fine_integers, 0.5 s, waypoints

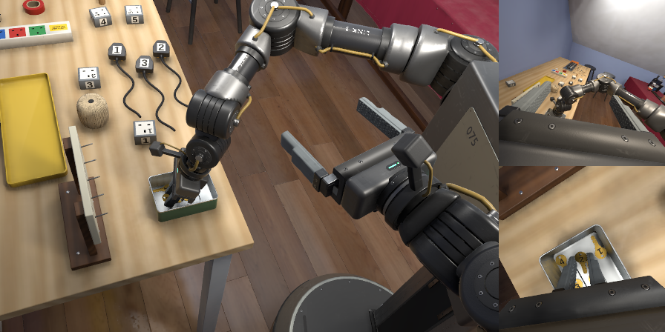R 626 -174 23, 37 1 -93, 3 -100 0, 21. L 409 20 503, 48 -87 -14, -87 -49 9, 110. Camera 573 389 890, -12 -61 -79, -99 3 13
62595,-17355,2316,-30786,-521,-5979,2090,40901,1971,50324,17207,-9184,14124,11000

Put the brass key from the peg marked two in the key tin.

62592,-17357,2356,-30780,-515,-6010,3583,40852,1944,50341,17204,-9190,14129,11000
